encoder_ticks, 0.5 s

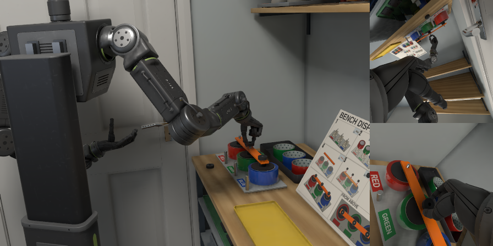R joints -22 35 26 103 29 -60 20, 376 -519 111, 0 0 -100, 87 -50 0, 15, tips 12 20 104, 13 57 105, 6 38 53, -9 35 47, -18 35 43. L joints -21 10 -36 91 137 -60 57, 251 -72 204, 28 -39 88, -1 91 41, 81, tips 13 10 103, 18 -89 104, 3 -90 105, -11 -90 102, -24 -88 86. Torso joints 920. Base. Camera -1088 -735 607, 92 29 -27, 28 -96 -7
1802,2452,2347,3224,2373,1366,2278,15,12,20,104,13,57,105,6,38,53,-9,35,47,-18,35,43,1814,2164,1643,3087,3612,1366,2692,81,13,10,103,18,-89,104,3,-90,105,-11,-90,102,-24,-88,86,920,0,0,2048

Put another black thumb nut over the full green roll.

1804,2448,2342,3212,2370,1378,2274,15,12,19,104,13,59,105,6,38,53,-9,35,47,-18,35,43,1814,2164,1643,3086,3612,1367,2692,81,13,10,103,18,-89,104,3,-90,105,-11,-90,102,-24,-88,86,920,0,0,2048
